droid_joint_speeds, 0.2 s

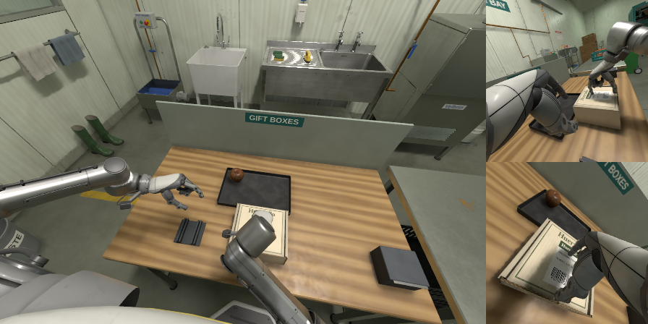R joints 6 1 -60 111 -25 -100 54, 408 34 108, -9 -7 -99, 100 -1 -9, 57, tips 11 2 134, 16 103 135, 7 47 80, -11 44 71. L joints 0 78 -25 122 134 -29 -54, 424 279 207, -2 -57 -82, -62 65 -43, 35, tips 13 -15 134, 16 -86 136, 7 -47 81, -11 -44 72. Torso joints 880. Camera 131 23 779, 66 16 -73, 24 -97 0

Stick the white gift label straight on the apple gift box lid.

[-0.17, 0.09, -0.23, 0.17, -0.14, -0.07, 0.11, 0.48, 0.000, 0.000, 0.000, -0.001, -0.006, 0.001, 0.000, 0.000, 0.000, 0.000, 0.000, 0.000, 0.01, -0.01, -0.01, -0.01, 0.00, -0.01, 0.00, 0.66, 0.000, 0.000, 0.000, 0.000, 0.000, 0.000, 0.000, 0.000, 0.000, 0.000, 0.000, 0.000, 0.003]
